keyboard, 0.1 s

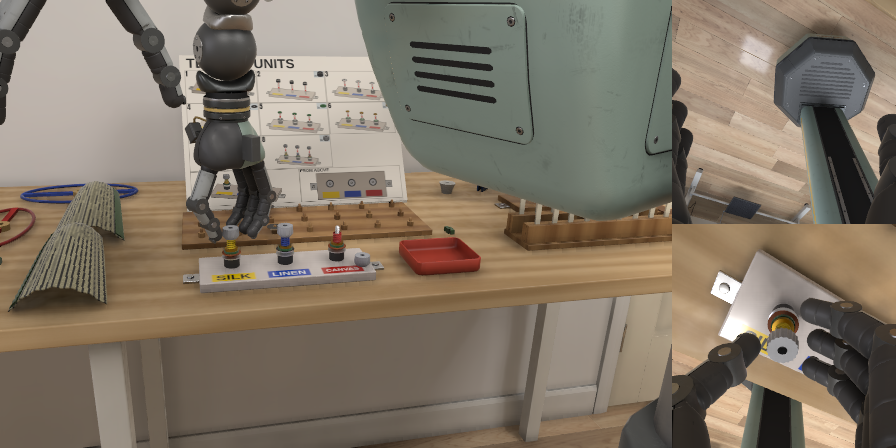R -137 284 774, 0 100 -1, 68 1 74, 32, tips 0 -25 145, 23 20 146, 0 24 147, -23 19 146. L -208 74 514, 0 100 0, 81 0 59, 126, tips 0 76 145, 23 -74 147, 0 -74 147, -23 -74 147. Base. Camera 356, 1 34 94, 100 -2 0

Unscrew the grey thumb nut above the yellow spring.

R> e13 x1 thumb 0 2 0
